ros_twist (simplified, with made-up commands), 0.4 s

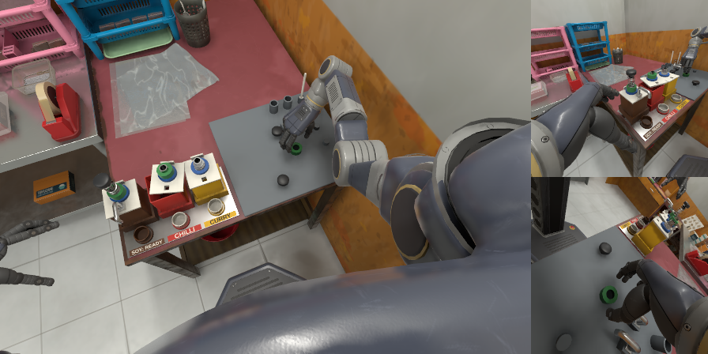R 488 -292 59, 0 -1 -100, -26 96 -1, 64, tips 15 7 124, 24 87 125, 6 87 125, -10 41 66, -21 39 60. L 349 373 192, 4 -61 -79, -92 28 -26, 96, tips 15 12 123, 21 -106 124, 4 -106 125, -13 -107 122, -28 -104 102. Base. Head -22 64. Camera 91 -22 763, 40 -16 -90, -37 -93 0

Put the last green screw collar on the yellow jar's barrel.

right_twist: {linear: {x: 0.000, y: 0.004, z: -0.066}, angular: {x: 0.01, y: 0.02, z: 0.00}}
right_gripper: {position: 0.049}
right_thumb: {thumb_x: 0.000, thumb_y: 0.016, thumb_z: 0.000}
right_index: {index_x: 0.000, index_y: -0.019, index_z: 0.000}
right_middle: {middle_x: 0.000, middle_y: -0.017, middle_z: 0.000}
right_ring: {ring_x: 0.000, ring_y: 0.000, ring_z: 0.000}
right_little: {little_x: 0.000, little_y: 0.000, little_z: 0.000}
left_twist: {linear: {x: 0.000, y: 0.000, z: 0.000}, angular: {x: 0.00, y: 0.00, z: 0.00}}
left_gripper: {position: 0.096}
left_thumb: {thumb_x: 0.000, thumb_y: 0.000, thumb_z: 0.000}
left_index: {index_x: 0.000, index_y: 0.000, index_z: 0.000}
left_middle: {middle_x: 0.000, middle_y: 0.000, middle_z: 0.000}
left_ring: {ring_x: 0.000, ring_y: 0.000, ring_z: 0.000}
left_little: {little_x: 0.000, little_y: 0.000, little_z: 0.000}
cmd_vel: {linear: {x: 0.000, y: 0.000}, angular: {z: 0.000}}
head: {pan: 0.00, tilt: 0.00}
